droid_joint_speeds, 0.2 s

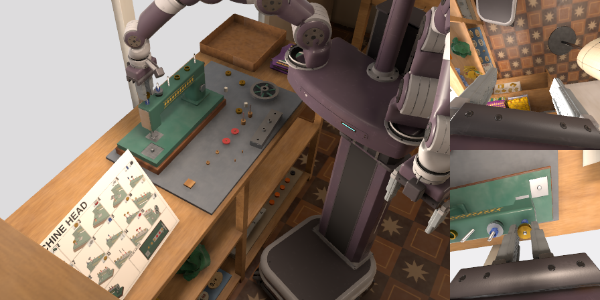R joints 38 49 17 66 -1 47 33, 458 -501 264, 0 -1 -100, 94 34 0, 23. L joints 36 -12 34 108 0 50 -36, 294 359 432, 0 0 -100, 0 100 0, 94. Torso joints 939. Base. Camera 946 574 1230, -41 -54 -73, -79 61 -1

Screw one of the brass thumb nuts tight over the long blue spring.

[0.00, 0.00, 0.01, -0.01, 0.00, 0.01, 2.11, 0.81, 0.00, 0.00, 0.00, 0.00, 0.00, 0.00, 0.00, 0.00, 0.000, 0.000, 0.000, 0.00]
